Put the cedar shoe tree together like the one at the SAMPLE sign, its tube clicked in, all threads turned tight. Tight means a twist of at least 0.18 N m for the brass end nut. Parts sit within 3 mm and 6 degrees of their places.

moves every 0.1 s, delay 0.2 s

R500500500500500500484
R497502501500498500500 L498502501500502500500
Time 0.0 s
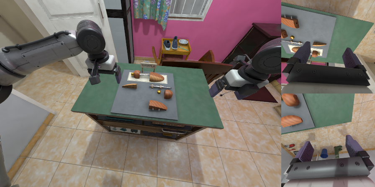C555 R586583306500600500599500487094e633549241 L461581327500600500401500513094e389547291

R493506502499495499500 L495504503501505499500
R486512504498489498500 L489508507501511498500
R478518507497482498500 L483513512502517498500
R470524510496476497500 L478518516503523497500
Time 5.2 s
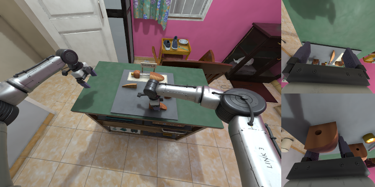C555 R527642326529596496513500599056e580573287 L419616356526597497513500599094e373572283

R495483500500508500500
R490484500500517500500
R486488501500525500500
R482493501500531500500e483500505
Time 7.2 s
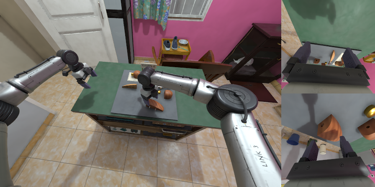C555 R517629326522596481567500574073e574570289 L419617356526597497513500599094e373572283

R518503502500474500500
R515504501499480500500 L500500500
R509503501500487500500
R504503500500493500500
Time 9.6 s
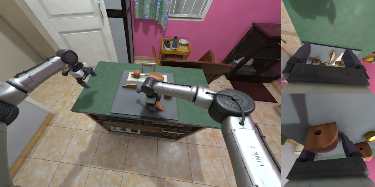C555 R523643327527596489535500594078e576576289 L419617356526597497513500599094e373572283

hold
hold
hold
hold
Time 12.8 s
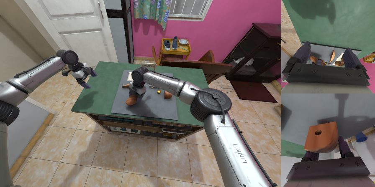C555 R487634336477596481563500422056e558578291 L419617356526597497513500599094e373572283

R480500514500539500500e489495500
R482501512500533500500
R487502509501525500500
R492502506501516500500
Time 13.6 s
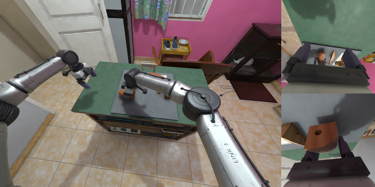C555 R475636344471596504488500401056e551576292 L419617356526597497513500599094e373572283

R500500500
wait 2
R500502503
R501505507
R501509511
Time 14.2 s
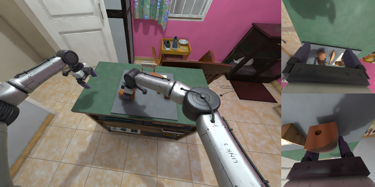C555 R475636344471596504488500401056e550577292 L419617356526597497513500599094e373572283

R502513515
R502513516
R501510514
R501506510
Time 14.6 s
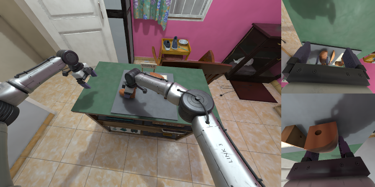C555 R476641349471596504488500401056e545581291 L419617356526597497513500599094e373572283

R501504506
R501503504
R500502502500500500510
R500500501500500500504
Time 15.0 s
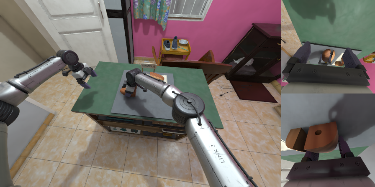C555 R476643353471596504488500401056e541584290 L419617356526597497513500599094e373572283

R500500500
hold
hold
hold
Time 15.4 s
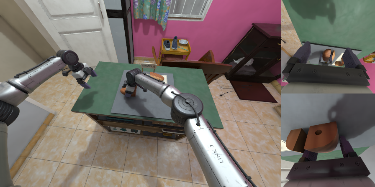C555 R476644353471596504488500401066e541584290 L419617356526597497513500599094e373572283

hold
hold
R500496500
R500492500
R500484500500499500500
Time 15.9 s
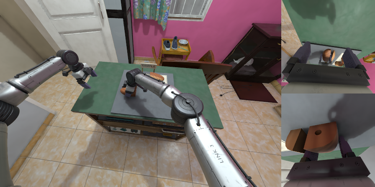C555 R476643353471596504488500401060e541583290 L419617356526597497513500599094e373572283

R502477500500497500500
R506474501501491499500e506482502
R511475502502484498500
R518482503503475496500
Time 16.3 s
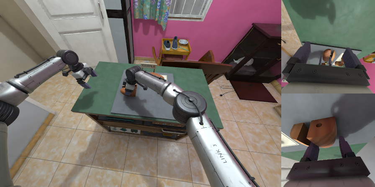C555 R477635354471596503491501400060e543578291 L419617356526597497513500599094e373572283

R523489503503467495500
R526494504504462495500
R528496505504460495500 L501500500
R529497505504459494500 L505501501
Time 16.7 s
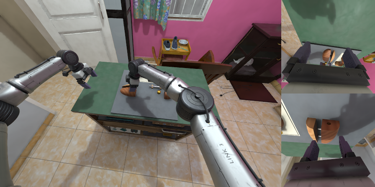C555 R485629355477597497532505405060e545575291 L419617356526597497513500599094e373573283

R529498505505459494500e503493502 L511502501
R530498505505459494500 L520504501
R530497506505459494480 L529507502500500499500
R529498506505459496500 L537509503
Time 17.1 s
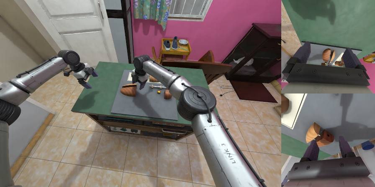C555 R497628357489599493581505441060e547573292 L422618356526597497513500599094e375573285

R528499506505459498500 L540510504500500499500
R528501506506459500500 L543509504500500499500
R527503506506459502500e529498499 L543509503500500498500e523502516
R527504506506459504500e529498498 L543510503
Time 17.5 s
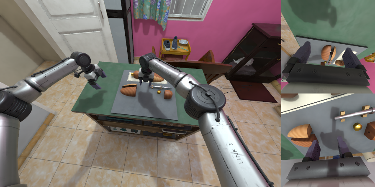C555 R510627359497600497600503500043e556573292 L438622358527596496513500599094e384576291

R526503506506459505500e528504498 L542510503500499499500
R526503506506460504500e526505496 L542509503500499499500
R526504506506459504500 L541510503
R526503506506459505500 L535508503500500499500
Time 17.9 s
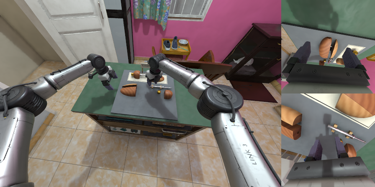C555 R521628362491600503581506558040e568573290 L456625359529596497512500599094e394576297

R525506505505461505500 L527509503
R521504504505466504500 L517505501500500499500
R516504503504473503500 L509504500
R510503502503482502500
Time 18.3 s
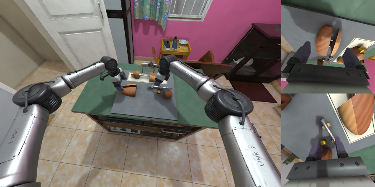C555 R533631364482598503530503595040e575577289 L471630360530595496512500599094e403580300

R506503501502490501500 L500501501
hold
R501502500500499500500 L500501500
hold
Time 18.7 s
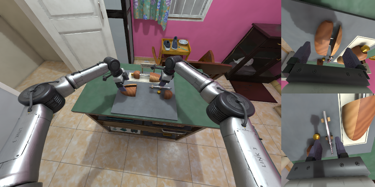C555 R537632365479598503512500599040e577579288 L472631360530595496512500599094e404580301

hold
hold
R495502501 L503502499
R490506501 L507505499
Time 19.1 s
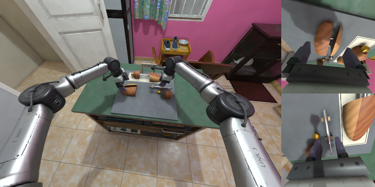C555 R537632365479598502512500599040e577579288 L472631360530595496512500599094e404580301

R486513501 L510511498
R486519502e485507502 L511515498
R488523502 L510516499
R493524501 L506515500
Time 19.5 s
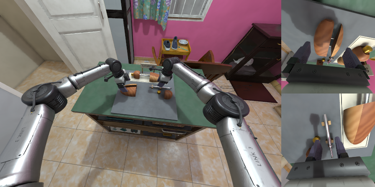C555 R532636365479598502512500599040e571582289 L475634359530595496512500599094e407583301

R496519500500501500500 L503512500
R498512500500501500460 L502508499
R499505501 L502503499
L501501498
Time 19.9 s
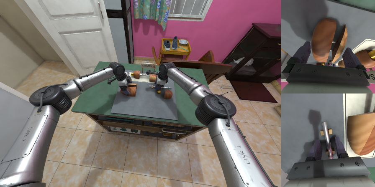C555 R529644366479598502512500599040e567585289 L477640359530595496512500599094e409585301

L500500497
R500500500 L500500495
L500500494
L500501494
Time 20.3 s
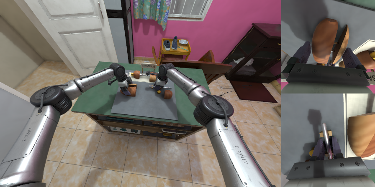C555 R529645366479598502513500599016e567586289 L478640358531595496512500599094e408585301

L499501494
L499501492
L499500493
L499500495
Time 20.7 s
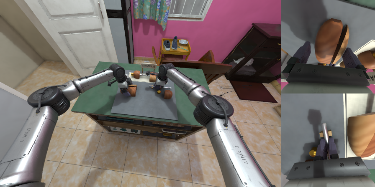C555 R529645366479598502513500599011e567586289 L478640356530595496512500599094e405585300

L500500497
hold
hold
hold
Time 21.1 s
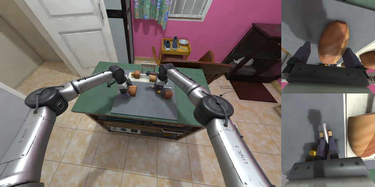C555 R529645366479598502513500599011e567586289 L477640354530595496512500599094e404585300

R500499499 L501501503
R500496500 L503501506
R500491500 L504505507500500502500
R499488500 L503509506501500504500
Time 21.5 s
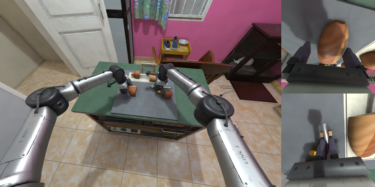C555 R529645366479598502513500599011e567585289 L478640355530595496512500599094e406585300

R497487500 L501511504501501505500e509497503
R493487501 L500509501501501504460e507498503
R487490502 L499505500500500502460
R481494502 L499501500500500501460
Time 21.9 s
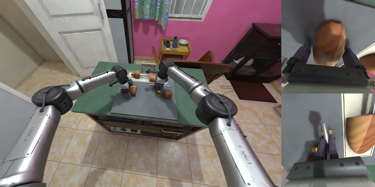C555 R528639366479598502513500599011e567583290 L479644357525597497513500599094e410585302

R477498502
R476499500 L500500500500500500460
R479500496 L500500500500500500460
R482500490e502496501 L500500500500500500460
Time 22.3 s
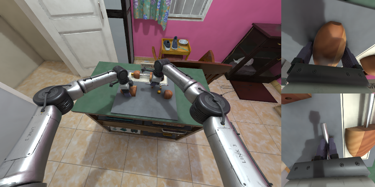C555 R517638366479598502513500599011e560582291 L479645357524597497513500599083e410585302

R487500483 L500500500500500500460
R491500478
R494500476 L500498498
R494499475 L500496494
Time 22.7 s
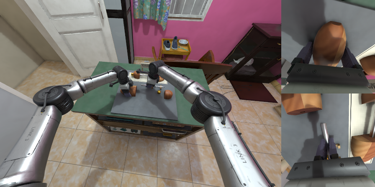C555 R512638360479598503513500599011e565581290 L478645357524597497513500599083e410586302

R494500477 L498496486
R493500481 L497497478
R494500487 L497499475
R496500494 L497501478
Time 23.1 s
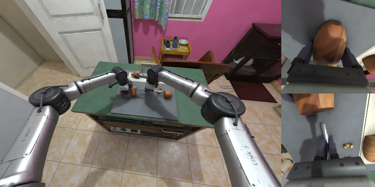C555 R509638350479598503513500599011e573581289 L478644351524597497513500599083e405585300

R498499498 L499504486
R498499500 L500505494
L500504499
L500504500
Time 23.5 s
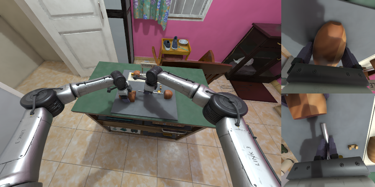C555 R508638349479598502513500599011e573580289 L477645344524597497513500599083e401585299

hold
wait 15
R499502496
R498504492
R496507486e504499500
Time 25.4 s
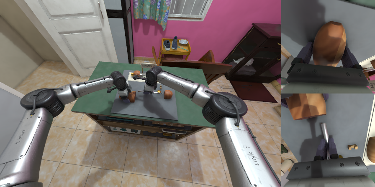C555 R508638348479598503513500599011e574581289 L477645344524597497513500599083e401586298

R494509481
R493509482
R493508486
R492505493
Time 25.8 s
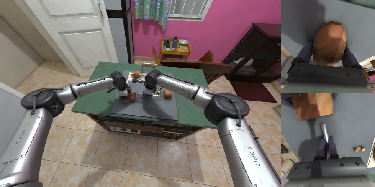C555 R506641342479598503513500599011e576581288 L477645344524597497513500599083e401586299

R491502498
R491501500
R493500501
R495500500
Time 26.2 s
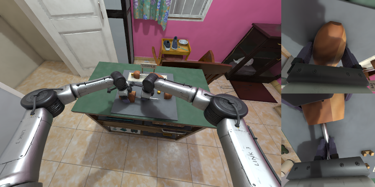C555 R502643340479598502513500599011e574582288 L477645344524597497513500599083e401586299

R497500500500500499500
R498500500
hold
hold
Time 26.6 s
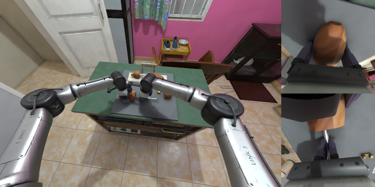C555 R500643340480598502512500599011e572582289 L477645344524597497513500599083e401586298

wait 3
R498500500
R496500500
R492501501
R489501501
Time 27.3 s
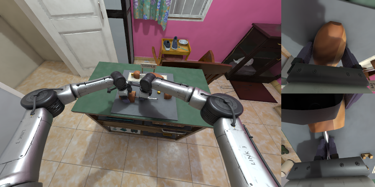C555 R499643340480598502513500599011e571582289 L477645344524597497513500599083e401586299

R488500501
R489500501
R489501500
R488501500
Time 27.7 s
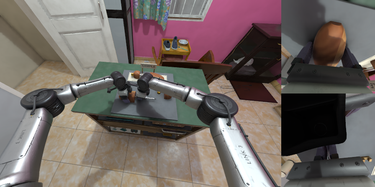C555 R496643341480598502513500599011e567583290 L477645344524597497513500599083e401586298

hold
hold
hold
hold
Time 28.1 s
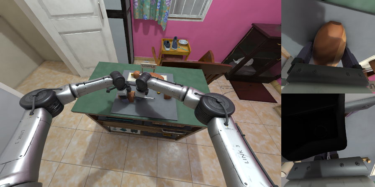C555 R494643341480598502512500599011e566583290 L476645345523597497513500599083e400586298

hold
R494501498
R497501498
R501501497
R505501497
R507501497e507497499
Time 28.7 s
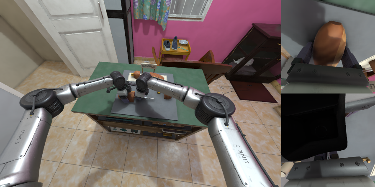C555 R495643341480598503513500599011e567583289 L476645345523597497513500599083e401586298

R507500498e505497500
Re505499499 L500504499
hold
hold
